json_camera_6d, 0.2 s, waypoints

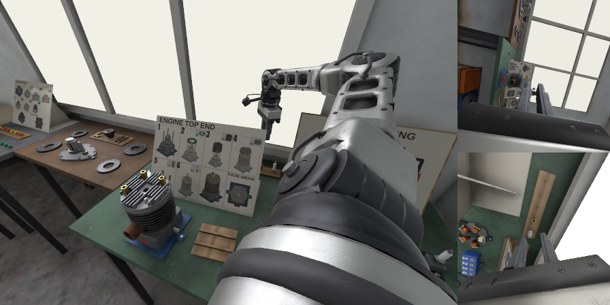R 146 -70 693, 0 82 57, -19 -56 81, 27. L -516 312 88, 16 -56 82, 0 -83 -56, 13. Base. Head -60 34. Camera 527, 0 -82 -57
{"right": {"position": [0.146, -0.070, 0.693], "rotation": [-0.982, 0.105, -0.156, -0.188, -0.557, 0.809], "gripper": 0.027}, "left": {"position": [-0.516, 0.312, 0.088], "rotation": [-0.988, -0.091, 0.127, 0.004, -0.826, -0.564], "gripper": 0.013}, "base": [0.000, 0.000, 0.000], "head": [-1.051, 0.601]}

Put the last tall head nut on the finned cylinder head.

{"right": {"position": [0.147, -0.026, 0.723], "rotation": [-0.980, 0.110, -0.163, -0.197, -0.556, 0.807], "gripper": 0.027}, "left": {"position": [-0.516, 0.312, 0.088], "rotation": [-0.988, -0.091, 0.127, 0.004, -0.826, -0.564], "gripper": 0.013}, "base": [0.000, 0.000, 0.000], "head": [-1.049, 0.601]}
